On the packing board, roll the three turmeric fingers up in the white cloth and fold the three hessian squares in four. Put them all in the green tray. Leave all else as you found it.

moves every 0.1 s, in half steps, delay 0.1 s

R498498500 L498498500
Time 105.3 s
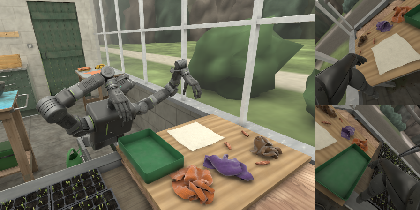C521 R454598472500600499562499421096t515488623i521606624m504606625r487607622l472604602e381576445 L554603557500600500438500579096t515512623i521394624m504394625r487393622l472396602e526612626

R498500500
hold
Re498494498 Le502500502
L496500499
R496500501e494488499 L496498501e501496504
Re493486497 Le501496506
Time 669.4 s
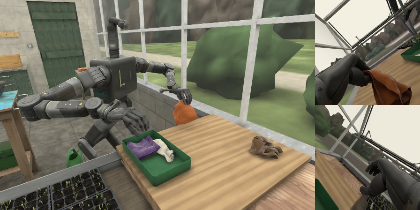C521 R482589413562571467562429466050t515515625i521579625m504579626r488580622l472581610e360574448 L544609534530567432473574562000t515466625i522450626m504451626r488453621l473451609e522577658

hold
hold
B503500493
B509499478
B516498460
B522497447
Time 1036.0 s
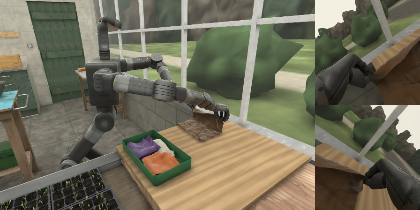C521 R595630514529595513586469540000t514539625i521550626m503549626r488547622l472549609e505564449 L562630567535594501414532460000t515466624i522452625m504454625r488453622l472451609e498554620

R473508487504500491500 L475508485502500491500
R473510487504500491500 L473510487505500493500
R475508487503500493500 L473510487505500493500e501532494
R473510487503500493500 L473510487502500491500e499536496
R473510487504498491500 L473510489502500491500e499538494
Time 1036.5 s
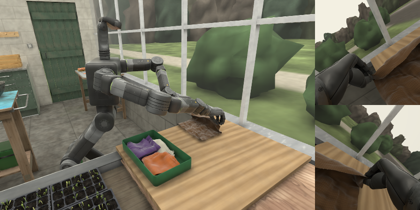C521 R588633510536592516584461538000t514539625i521550626m503549626r488547622l472549609e498573439 L555633563541591504417540461000t515466624i522452625m504454625r488453622l472451609e498560618

R473512487504498491500 L475510487504500491500e499542494
R475510487502500491500 L475512487505500493500e497546494
R475510487503500493500 L475512487503500493500e495546495
R475510487505500493500 L473510489502500491500e496536491
R473512489504500491500 L473512487502500491500
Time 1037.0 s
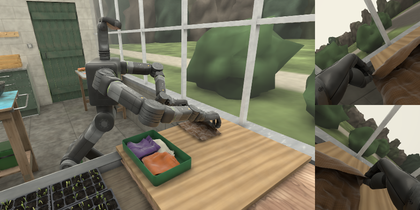C521 R582636506542588520580453537000t514539625i521550626m503549626r488547622l472549609e490582433 L549637559548587507420547463000t515466624i522452625m504454625r488453622l472451609e497571616

R475510487502500491500 L475512487504500491500
R473512487503500493500 L475514487504500491500e495532485
R475510489503500493500 L478510490503500493500e492538489
R480508494503500493500 L480508494501500496500e493530493
R489506496 L487506494501500496500
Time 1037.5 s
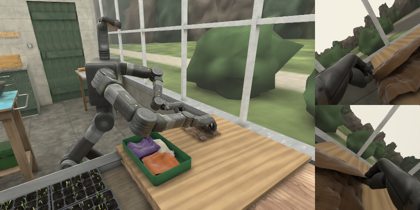C521 R576640502548585522577447535000t514539625i521550626m503549626r488547622l472549609e481590429 L543640555554584510423553464000t515466624i522452625m504454625r488453622l472451609e496579613

R493502497502500498500 L493502497
hold
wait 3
R498496502
R499496504 L498498502
hold
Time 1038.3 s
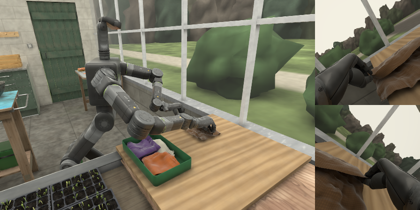C521 R575640502549584523576446535000t514539625i521550626m503549626r488547622l472549609e480591429 L542640555555583510424554465000t515466624i522452625m504454625r488453622l472451609e496580612

R498498502
L498498502
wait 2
R494498499 L496496499
R489498496500500498500 L491498498502500498500
R486498491501500496500 L487498494501500496500
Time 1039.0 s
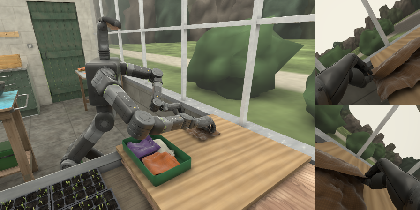C521 R575640502550584523576445535000t514539625i521550626m503549626r488547622l472549609e479591428 L542640555555583510424555465000t515466624i522452625m504454625r488453622l472451609e496580612

R484498489501500496500 L486498492501500496500
R482498489501500496500 L484498491501500496500
R480498490501500496500 L484500491501500496500e496518491
R479500488501500496500 L484500491502500498500e493524493
R482500489 L484500493501500496500e493524493
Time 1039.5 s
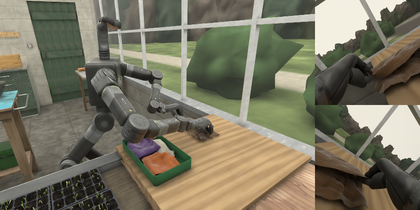C521 R570641498553581524574442534000t514539625i521550626m503549626r488547622l472549609e473594425 L538640552558581512426558466000t515466624i522452625m504454625r488453622l472451609e495584609

R482498489501500496500 L484500491501500496500e493522493
R481498487501500496500 L484500491503500495500e493522493
R480500490501500496500 L486498492e493520493
R480500490501498496500 L486500492501500496500e493520493
R480500490502498498500 L484502493501500496500e491522494
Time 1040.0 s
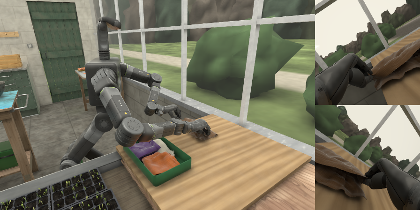C521 R565641495556579525572439534000t514539625i521550625m503549626r488547622l472549609e467596422 L535641549561578513428561467000t515466624i522452625m504454625r488453622l472451609e493590608

R482500491502500498500 L486500492e491520494
R486498492 L489500494502500498500e491518496
R491500496502500498500 L491500498e493516497
R496498499 L496498499500500498500e496510499
L498498500
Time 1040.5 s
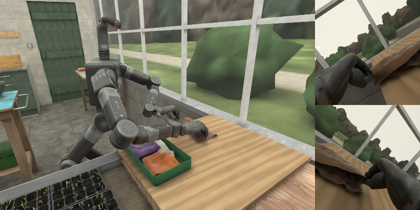C521 R562641493557578527571437533000t514539625i521550625m503549626r488547622l472549609e463598421 L532641548562577514429563467000t515466624i522452625m504454625r488453622l472451609e491594607

hold
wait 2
R496500501 L498500502
R496502501 L498502502498500502500e493512505
R496504501498500502500 L498506502e487518509
R496504501 L500508502498500502500e489518506
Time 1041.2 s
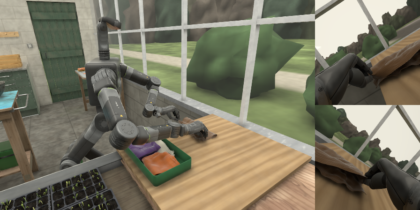C521 R562642493557578526571438533000t514539625i521550625m503549626r488547622l472549609e462597421 L533642548562578513429562467000t515466624i522452625m504454625r488453622l472451609e490596608

R496504499498500502500 L501510504498500502500e489516506
R494508499499500504500 L498510502498500502500e489518506
R496504499 L500508502498500502500e489516504
R496506501498500502500 L500508502499500504500e489516504
R496504501498500502500 L498506502
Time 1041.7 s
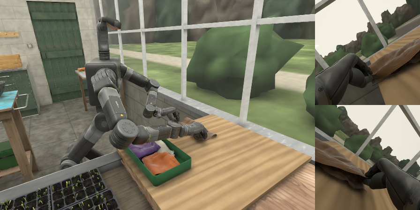C521 R561644492554580525572440534000t514539625i521550625m503549626r488547622l472549609e463597421 L533645548560579512427560466000t515466624i522452625m504454625r488453622l472451609e487601610

L498504502
hold
hold
hold
Rt503519493i499490496m501495497r500501500l500501500 Lt501485495i498508496m500502498r500498500l500499500
R498498500t502508496i500500499m501503498r500507500l500506500 Lt501493498i499499500m500494500r500493500l499493500e494508501
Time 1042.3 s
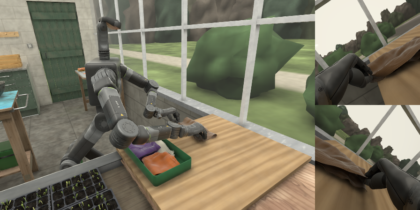C521 R561645492554581525573441534000t514539625i520550626m504549626r488547622l472549609e463596420 L533646548559580512427559466000t515466624i522452625m504454625r488453622l472451609e486601610

Rt501495499i501510500m500514501r500514500l499514501 L498498500t500502500i500488500m500490499r499482502l499487501
Rt501490499i501513499m500514500r500512500l500514500 Lt500505500i500485500m500487500r500488500l500486500
Rt501488500i500513499m500511500r500508499l500509500 Lt500507501i500486500m500487501r500493499
Rt500493500i500507500m500504499r500506500l501505499 Lt500504501i500493500r500496499l501494499
Ri500502501l501503500
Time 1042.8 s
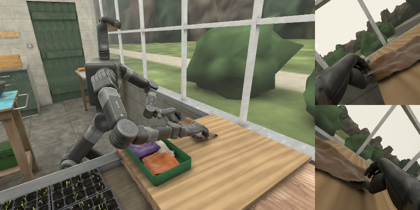C521 R561645492554581525573441534021t515529624i521565625m504565625r488562621l472565609e463596420 L533646548559580512427559466020t515471624i521435625m504436625r487437622l472435609e486602610

Lm500499500r500498500
Rt500501500i500499500 Li500501500
R496498501 Le493510503
L496498501
Le488516502
R498496500
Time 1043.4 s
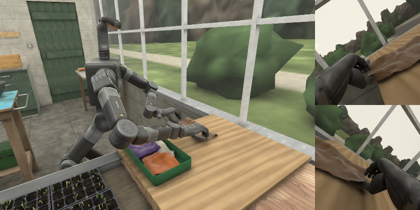C521 R560645492554581525573441534020t515530624i521564625m504565625r488565622l473567609e463596420 L532646548559580512427559466020t515471625i521436625m504435625r487435622l473433609e484605610

R496496501 L498498500e488514502
Le486516501
L496500501
R498498500 Le492510502
L498498500
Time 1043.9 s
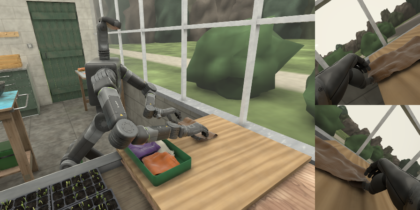C521 R560645492554581525573441534020t515530624i521564625m504565625r488565622l473567609e462596420 L532646548559580512427559466020t515471625i521436625m504435625r487435622l473433609e481608611

hold
hold
hold
R496498501 L496498501498500500500e494506501
R494496499 L494496499498502502500e488512502
R489496496 L489496498e488512502
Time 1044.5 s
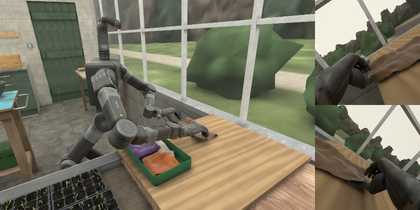C521 R560645491554581525573441534020t515530624i521564625m504565625r488565622l473567609e462596420 L532646547558580511426558466020t515471625i521436625m504435625r487435622l473433609e480609611

R487496494 L487496498498502502500e488512500
R487496494 L487496496
R487494494 L487496496498502502500
R487496494 L487496496
R489496494 L487496498498502502500e490512502
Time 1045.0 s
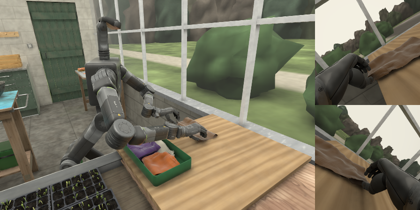C521 R556644489554581525573441534020t515530624i521564625m504565625r488565622l473567609e459595418 L529645546557582510424556467020t515471625i521436625m504435625r487435622l473433609e478611611

R489496494 L487496496498504502500e484516501
R487496494 L487496496e486514501
R487494494 L487496496498502502500
R487496494 L489496496498502502500
R491496496 L491496498
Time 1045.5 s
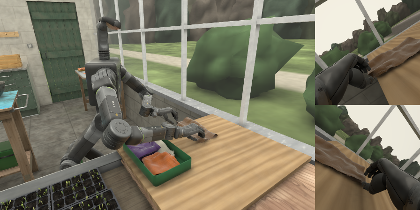C521 R553644487554581525573441534020t515530624i521564625m504565625r488565622l473567609e456593416 L525644544555583507422554468020t515471625i521436625m504435625r487435622l473433609e475614612

R494498499 L494498499500502500500
L496498501
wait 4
R500498502
hold
hold
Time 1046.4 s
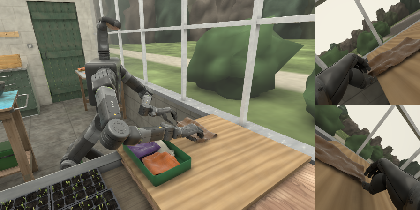C521 R552644487554581525573441534020t515530624i521564625m504565625r488565622l473567609e455593415 L524644544555583507422554469020t515471625i521436625m504435625r487435622l473433609e475614612

R496486499 L489494508502504500500e488508511
R491470496 L479490518502508498500e477514527
R486452491 L472486532504510497500e478504545
R483442487500502500500 L468486543505514495500t500503500i500497500m500497500r500497500l500497500
R482438483500506500500 L471494549506518491500t500508500i500491500m500492500r500491500l500492500
